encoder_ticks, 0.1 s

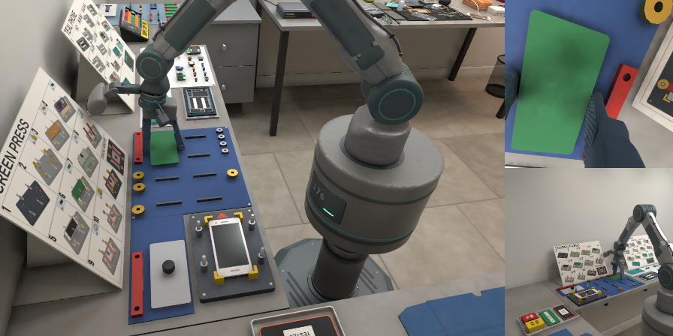R joints 31 40 99 5 32 69, 555 -307 16, 16 -4 -99, 95 -25 16, 76. Torso joints 106. Base. Camera 754 540 657, -41 -65 -64, -87 49 6
2405,2498,3175,2102,2417,2838,76,106,0,0,2048

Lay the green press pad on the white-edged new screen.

2405,2496,3175,2102,2418,2838,67,106,0,0,2048
